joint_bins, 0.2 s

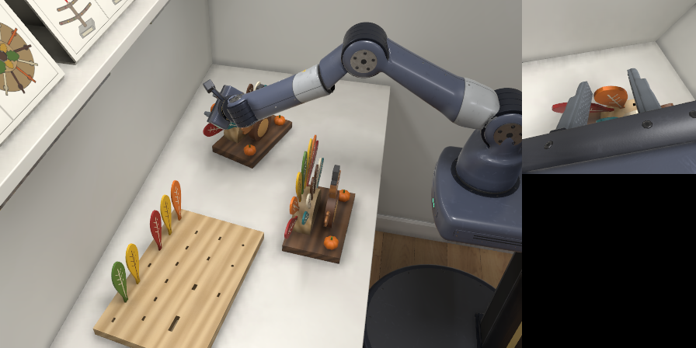R joints -3 72 49 -80 44 -121, 803 -118 193, 59 -65 -47, -27 -71 65, 47. Torso joints 577. Base. Camera 380 1088 1096, 17 -72 -68, -97 -22 0

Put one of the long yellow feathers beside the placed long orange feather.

119 122 121 149 133 112 108 128 128 128 128
